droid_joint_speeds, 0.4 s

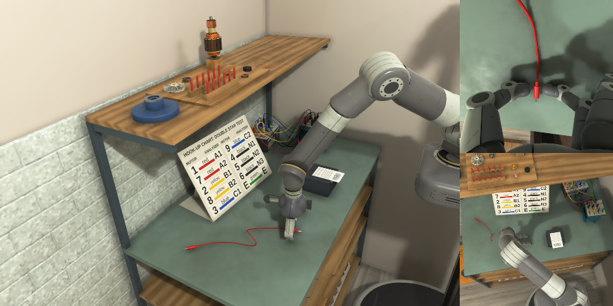R joints -47 52 -20 104 19 35 78, 517 259 3, 1 -5 -100, 22 -97 5, 20, tips 0 -22 157, 30 124 158, 0 21 160, -30 122 159. Torso joints 849. Base. Camera 160 1200 910, 47 -73 -49, -86 -51 -6

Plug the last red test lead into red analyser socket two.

[0.00, 0.00, 0.00, 0.00, 0.00, 0.00, 0.00, 0.93, 0.000, 0.012, -0.001, 0.000, 0.000, 0.000, 0.000, -0.013, 0.000, 0.000, -0.001, 0.003, 0.000, 0.000, 0.000, 0.000]
